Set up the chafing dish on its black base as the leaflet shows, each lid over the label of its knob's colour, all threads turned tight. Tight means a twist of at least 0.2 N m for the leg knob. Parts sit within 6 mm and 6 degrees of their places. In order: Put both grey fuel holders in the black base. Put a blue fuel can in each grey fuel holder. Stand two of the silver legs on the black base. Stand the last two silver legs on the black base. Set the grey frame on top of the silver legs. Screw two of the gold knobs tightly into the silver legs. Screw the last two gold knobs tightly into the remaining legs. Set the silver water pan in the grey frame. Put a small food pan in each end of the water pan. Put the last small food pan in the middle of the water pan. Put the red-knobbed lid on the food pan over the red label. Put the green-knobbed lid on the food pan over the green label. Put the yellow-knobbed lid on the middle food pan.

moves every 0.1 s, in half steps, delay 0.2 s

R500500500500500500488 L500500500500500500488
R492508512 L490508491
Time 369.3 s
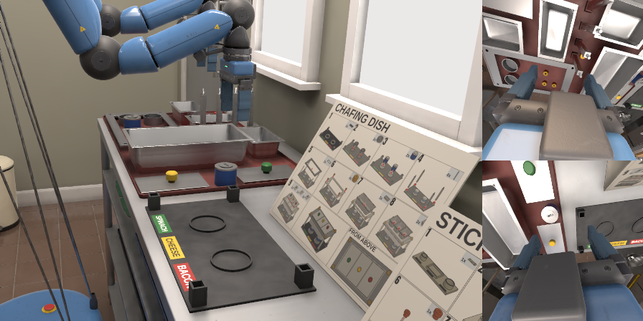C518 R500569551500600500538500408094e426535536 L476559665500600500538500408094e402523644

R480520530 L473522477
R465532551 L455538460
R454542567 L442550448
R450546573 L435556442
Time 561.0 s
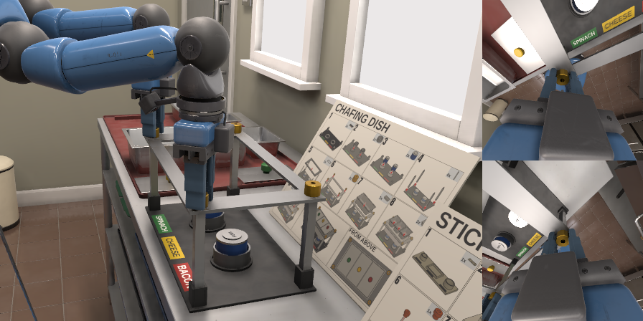C518 R488573428500600500467500406026e414524457 L457573517500600500461500408025e384515551

R498498501500534500500 L498500501502534499500
R498498501500538500500 L498500501502538499500
R498498501500562500500 L500500500501562502500
R498498501500588500500 L500500500501588502500
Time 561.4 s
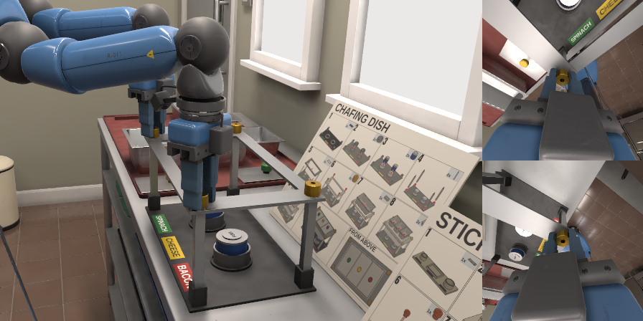C518 R488573428500600500446500416026e414524457 L457573517501600500440500420025e384515551

R501498502500600500500 L498500501500600500500
R499498503500598500500 L498500501500598500500
R498498501500486500500 L498498501500486500500
hold
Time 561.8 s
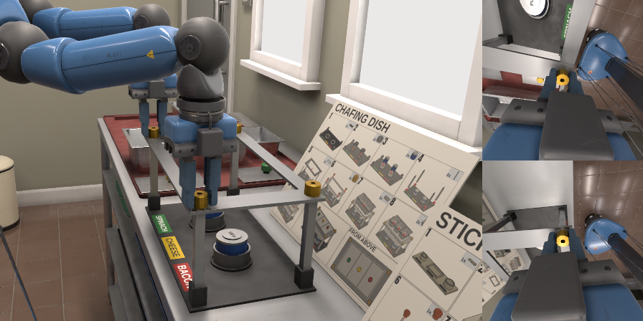C518 R488573428500600500403500474027e414524457 L457573517500600500402500481026e384515551

hold
hold
hold
R500498500500544500500 L500500500500544500500
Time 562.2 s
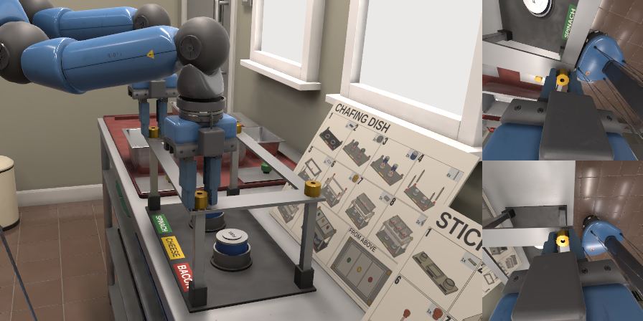C518 R488573428500600500412500453026e414524457 L457573517500600500409500459025e384515551

R500498500500588500500 L500500500500588500500
R500500500500604500500 L500500500500602500500
R500500500500604500500 L500500500500604500500
R500500500500606500500 L500500500500606500500
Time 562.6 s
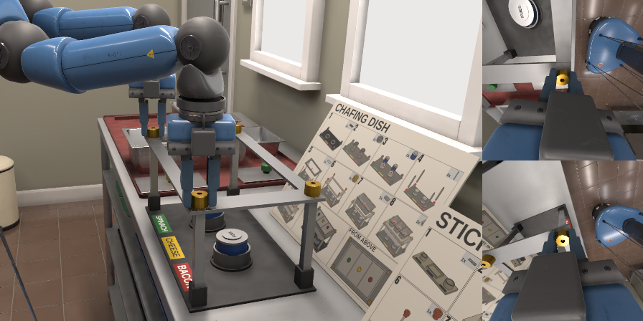C518 R488573428500600500400500502026e414524457 L457573517500600500400500508026e384515551

R498500501500608500500 L500500500500606500500
R498500501500606500500 L500500500500606500500
R498500501500598500500 L500500500500600500500
R498500501500562500500 L498498501500562500500
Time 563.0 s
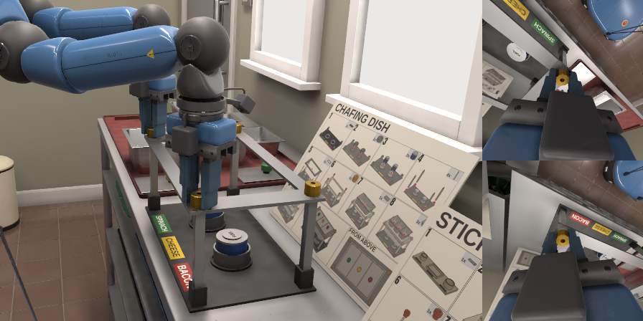C518 R488573428500600500424500565027e414524457 L457573517500600500428500569027e384515551

R498500501500522500500 L498498501500522500500
hold
hold
hold
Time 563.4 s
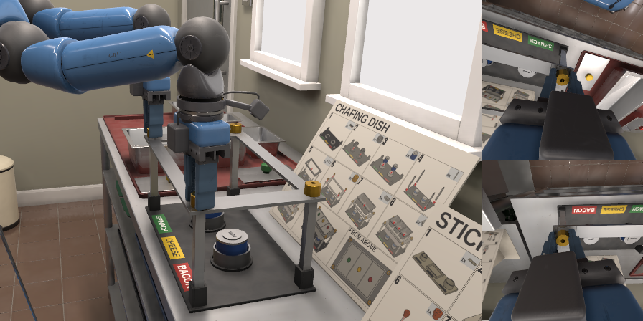C518 R488573428500600500452500588025e414524457 L457573517500600500458500591025e384515551

hold
hold
L499498503
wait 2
R498500501500524500500 L499498503500526500500
R498500501500544500500 L499498503500544500500
R498500501500534500500 L499498503500532500500
L497498503500514500500
hold
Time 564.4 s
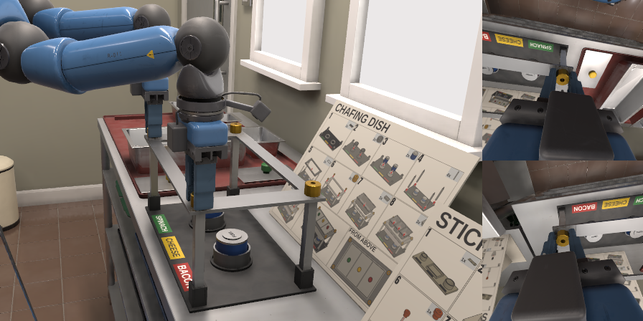C518 R488573428500600500468500595026e414524457 L457573517500600500475500597026e384515551

hold
L498498501500500500500
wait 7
R500500500500502500518 L498498501500500500518
hold
hold
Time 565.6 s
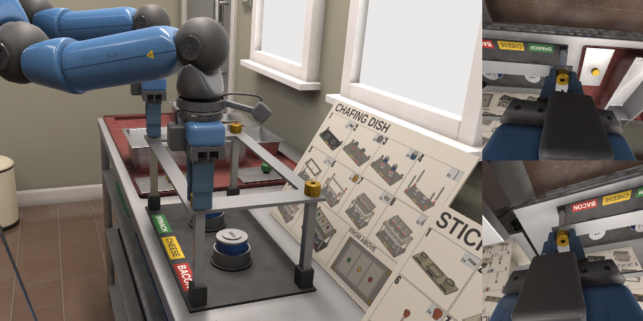C518 R488573428500600500470500595026e414524457 L457573517500600500477500597026e384515551

hold
L500500500
R500498500
hold
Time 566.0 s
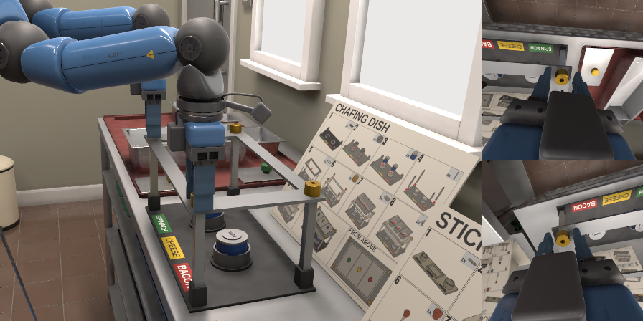C518 R488573428500600500471500596044e414524457 L456573517500600500477500597044e384515551

R498498501500478500500 L500500500500476500500
R498498501500440500500 L498498501500440500500
R500500500500418500500 L499498503500416500500
R500500500500412500500 L499500503500408500500
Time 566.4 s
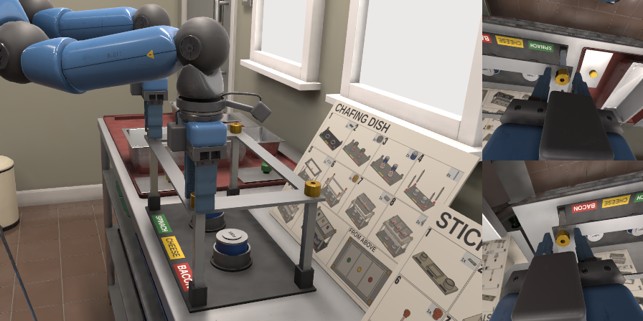C518 R488573428500600500459500591044e414524457 L457573517500600500464500593044e384515551

R500498500500412500500 L498500501500408500500
R500498500500412500500 L500498500500408500500
R500498500500412500500 L500498500500408500500
R500500500500412500500 L500498500500408500500
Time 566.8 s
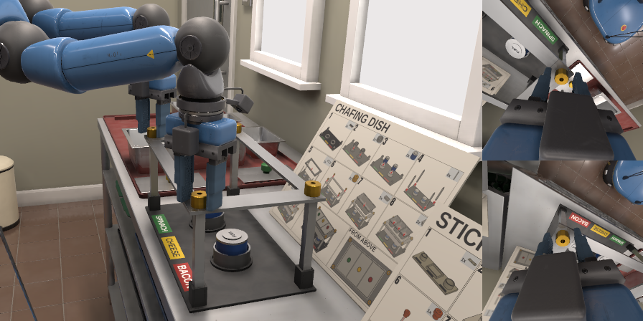C518 R488573428500600500408500538044e414524457 L457573518500600500409500541044e384515551

R498500501500410500500 L498500501500406500500
R498498501500412500500 L500500500500408500500
R500488500500436500500 L500488500500432500500
R500470500500472500486 L500470500500470500486
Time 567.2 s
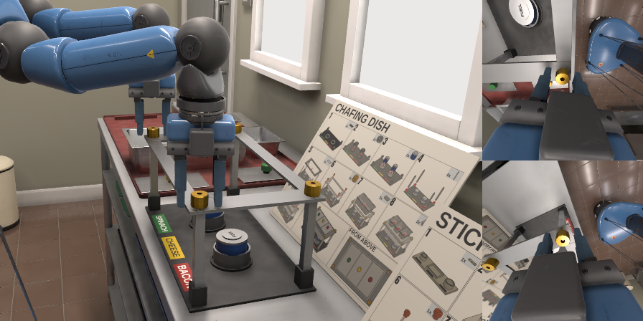C518 R488573428500600500404500472044e414524457 L457573518500600500404500472044e384515551

R498462501 L498464501
R498464501 L498466501
R500476500500500500500 L498476501
R500488500
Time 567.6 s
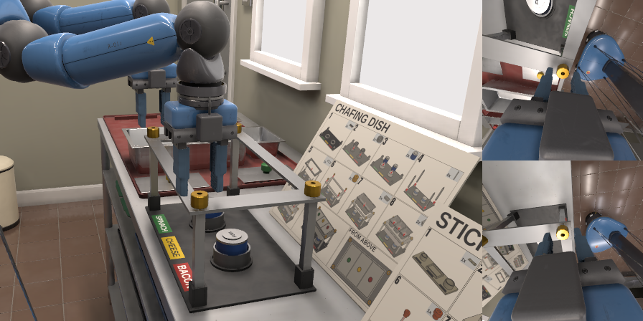C518 R488567428500600500408500460038e415523457 L457567518500600500408500460031e384515551

hold
hold
hold
hold
hold
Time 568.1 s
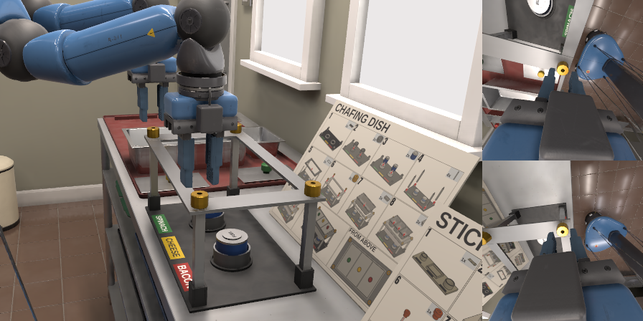C518 R488565428500600500408500460030e415523457 L456565518500600500408500460030e384515551

hold
hold
R501500502
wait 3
B502501500
B506502500
B511504500
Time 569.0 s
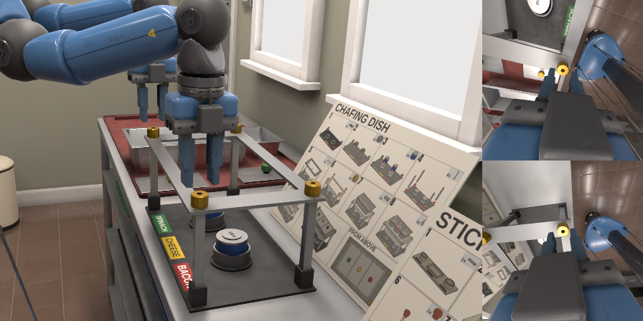C518 R488565428500600500408500460030e415523457 L456565518500600500408500460030e384515551

B516506500
B521508500
B525509500
B529511500
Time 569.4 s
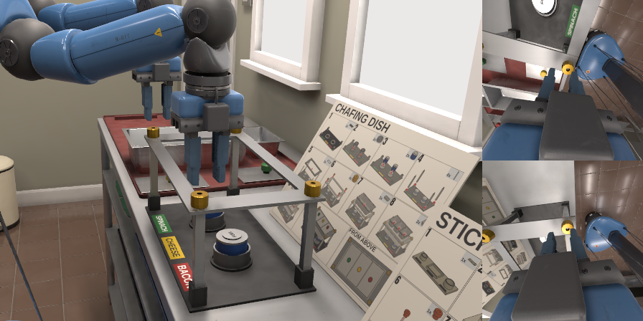C518 R491565431500600500408500460030e419523460 L459565520500600500408501460030e388515554

B531512500
B532512500
B532512501
B531512501
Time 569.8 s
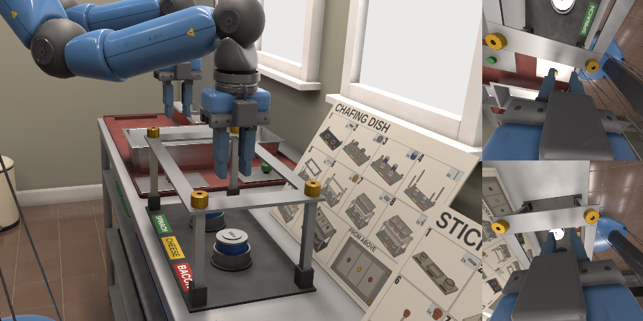C518 R503565441500600500408500460030e432523471 L471565531500600500408500460030e401515565

B529511500
B527510500
B524509500
B520507500
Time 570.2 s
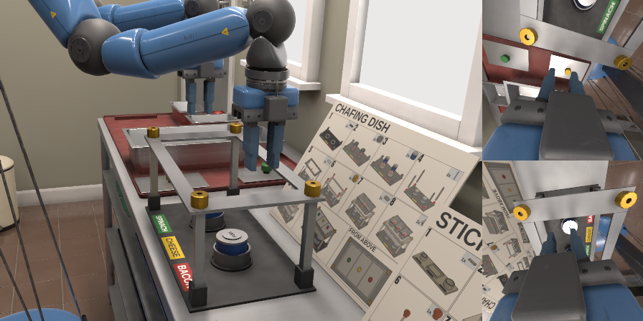C518 R513565450500600500408500460030e440523478 L481565539500600500408500460030e409515573

B516506500
B511504500
hold
hold
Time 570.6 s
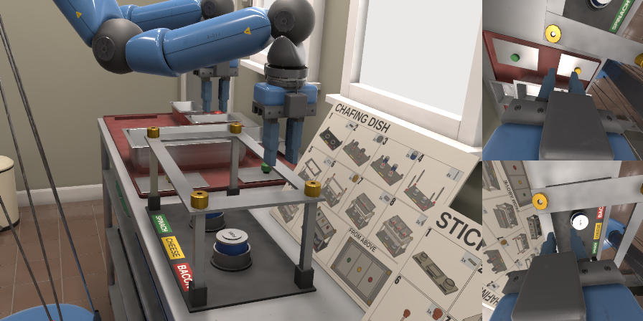C518 R522565457500600500408500460030e449523485 L490565546500600500408500460030e417515580

hold
hold
hold
hold
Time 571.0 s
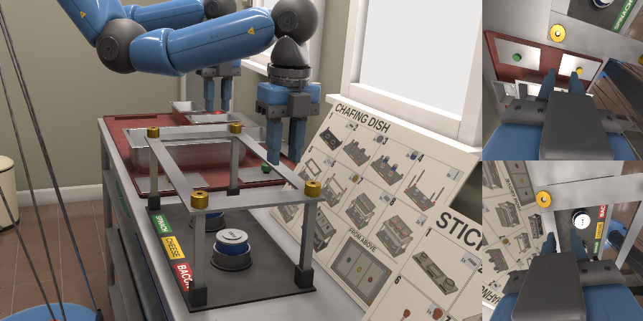C518 R521565456500600500408500460030e449523485 L489565546500600500408500460030e417515580

R487502525 L507508527497500499500
R467504546 L509512553494502496500
R448504567497502499500 L510518576491502495500
R438502580497502497500 L511520590491502493500
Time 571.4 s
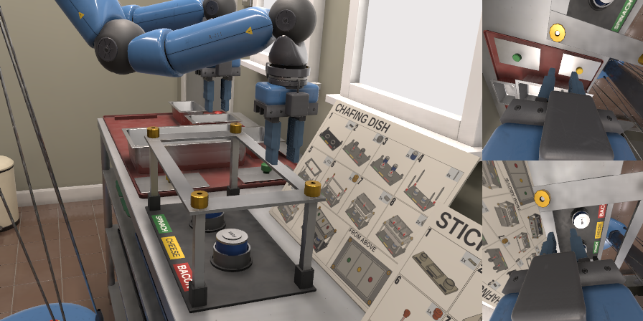C518 R521565458500600500408500460030e447524486 L490566548501600500408500460030e417516581

R436504585497500493500 L513522599488502492500
R438506586497500488500 L514522598489504494500
R440508585497502488500 L516524597491502493500
R441508583498502490500 L516524595491502493500
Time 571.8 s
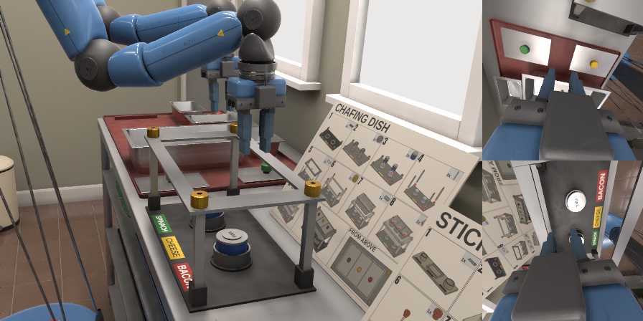C518 R508566475503600498408502461030e434535496 L493570567505600492408502462030e413523593

R439508584500502494500 L516524595491502493500
R437508584500502496500 L516524597491502493500
R438506586 L514522598488502492500
R438506586502500499500 L514522598488502492500
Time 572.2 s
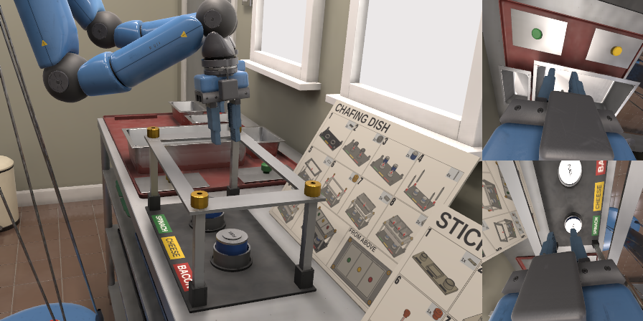C518 R495568494511599496408509462030e415542504 L497576588510598484407503463030e411526604

R438508586 L514524598491502493500
R438508586504502500500 L516522595491504493500
R438508586 L515524583491502493500
R437508584 L510526567493502494500
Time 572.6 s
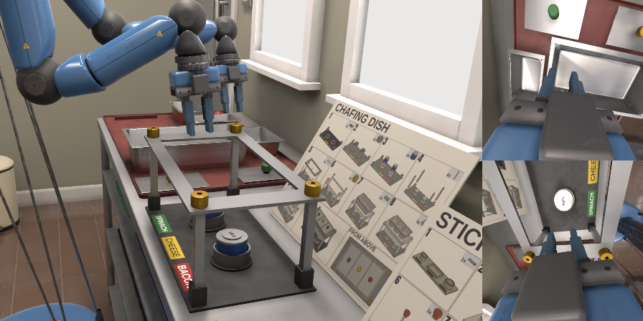C518 R481569513513599496408511462030e401544508 L500581610515596475407505464030e412526615

R436508585503500501500 L505528539
R436506587505502502500 L502530516
R438506586 L502518504
R438508586 L500506500
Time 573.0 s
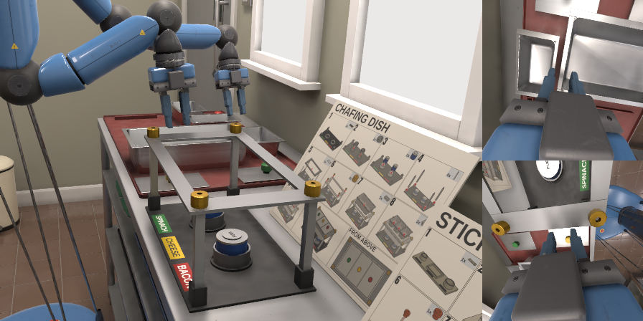C518 R465571534513599497408511464030e390545505 L502588625518594470406507466030e415521623

R436508587505500502500 L499500498
R437508589
R437508589503502503500
R439512588502502506500
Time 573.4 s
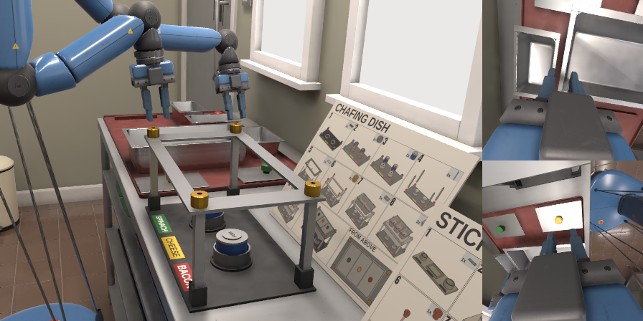C518 R453572550513599499407512464030e389545503 L502589625518594470406507466030e415521623

R440526581499500507500
R445542572493500509500
R455554558488502512500
R464558545487502510500
